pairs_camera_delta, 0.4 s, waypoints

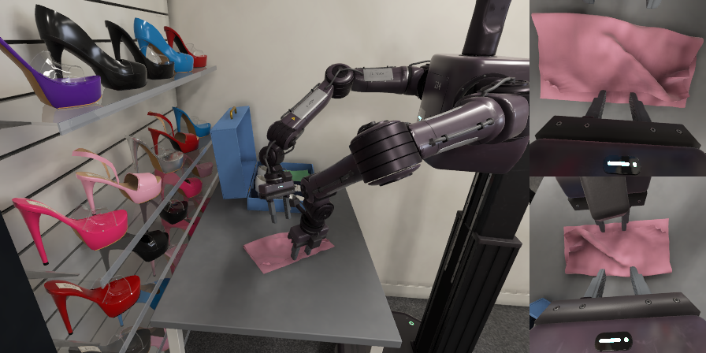R 55 136 1006, 15 98 13, -86 19 -47, 44. L 114 241 950, -15 78 61, 87 -18 45, 42. Base. Camera 629, 2 -91 -42

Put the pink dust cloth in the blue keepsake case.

R: position x=+0 y=+0 z=+0 | L: position x=+0 y=+3 z=+1 rotation rx=+0.0 ry=+0.2 rz=-0.4 grip=-16 | base forward=+0 left=+0 turn_left=+0.0
